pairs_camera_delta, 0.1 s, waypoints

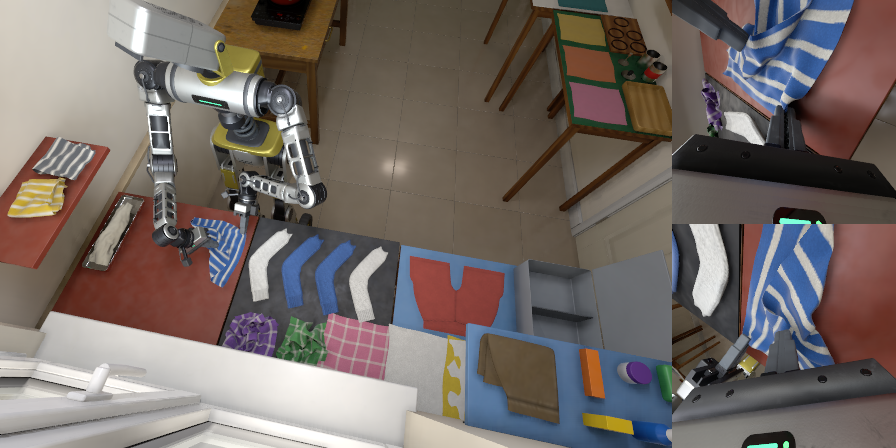R -461 78 1238, 44 20 88, -80 52 28, 0. L -366 25 1290, -20 93 32, 17 -29 94, 3. Base. Camera 1980, 2 -44 -90

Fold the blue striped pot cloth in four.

R: position x=+13 y=-9 z=+0 rotation rx=-0.9 ry=-2.0 rz=+0.7 | L: position x=+0 y=-1 z=+0 rotation rx=-0.1 ry=+0.0 rz=+0.0 grip=-3 | base forward=+0 left=+0 turn_left=+0.0
